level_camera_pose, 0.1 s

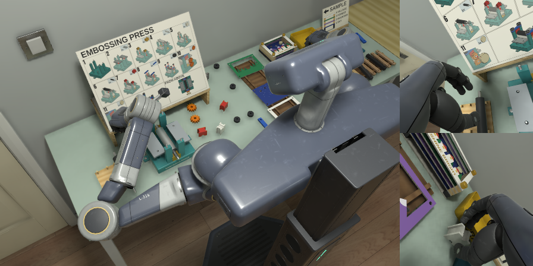R 525 1089 1266, 15 93 33, -68 -15 72, 33, tips 15 23 124, 23 71 125, 7 71 125, -10 40 66, -22 39 60. L -223 922 679, 0 100 0, 78 0 -62, 37, tips 15 -20 124, 24 -72 125, 6 -73 125, -10 -40 66, -21 -39 59. Base. Camera 1124, 0 81 59, 100 0 0
R631772567515593533432485572033t500500500i500500500m500500500r500500500l500500500 L444731420500600500578500438037t500500500i500500500m500500500r500500500l500500500 B500500500

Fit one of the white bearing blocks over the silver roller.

R631774566515593534432485572033t500501500m500500499r500501500l501500499
